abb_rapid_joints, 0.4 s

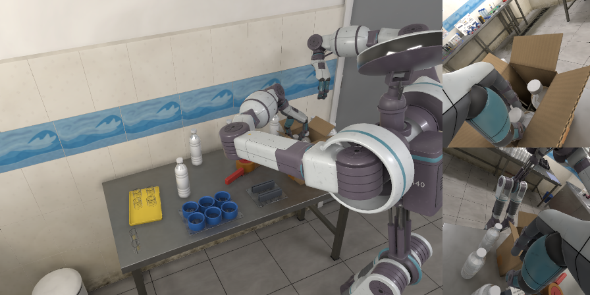R joints -48 120 48 79 138 -99 -124, 598 -497 1165, 0 -1 -100, -70 71 0, 29, tips 21 33 153, 29 82 154, 6 82 155. L joints 89 4 -86 76 111 -75 -69, 569 -266 1024, 0 0 -100, 71 70 0, 22, tips 19 -34 153, 29 -79 155, 6 -74 155. Torso joints 545. Base. Camera -295 951 1942, 64 -54 -55, -67 -74 -5
T_ROB_R: MoveAbsJ [-47.7,119.9,47.7,78.7,137.8,-99.3,-124.2], vmax, fine, tool0;
T_ROB_R: g_MoveTo 28.8;
T_ROB_R: Set_thumb [21.3,33.0,153.0];
T_ROB_R: Set_index [29.4,82.3,154.4];
T_ROB_R: Set_middle [5.8,82.3,154.9];
T_ROB_L: MoveAbsJ [89.3,4.0,-85.6,75.8,110.9,-74.6,-68.7], vmax, fine, tool0;
T_ROB_L: g_MoveTo 22.0;
T_ROB_L: Set_thumb [19.4,-33.8,152.7];
T_ROB_L: Set_index [28.6,-78.6,154.8];
T_ROB_L: Set_middle [5.5,-73.9,154.7];
Set_torso [545.0];
Set_base [0.0,0.0,0.0];

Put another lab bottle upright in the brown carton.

T_ROB_R: g_MoveTo 28.4;
T_ROB_R: Set_thumb [21.0,33.2,153.0];
T_ROB_R: Set_index [29.4,81.9,154.4];
T_ROB_L: MoveAbsJ [89.2,4.2,-85.5,75.8,111.0,-74.6,-68.7], vmax, fine, tool0;
T_ROB_L: g_MoveTo 30.8;
T_ROB_L: Set_thumb [20.2,-28.4,152.6];
T_ROB_L: Set_index [28.7,-81.3,154.8];
T_ROB_L: Set_middle [5.5,-77.7,154.7];
Set_base [0.1,0.0,0.0];
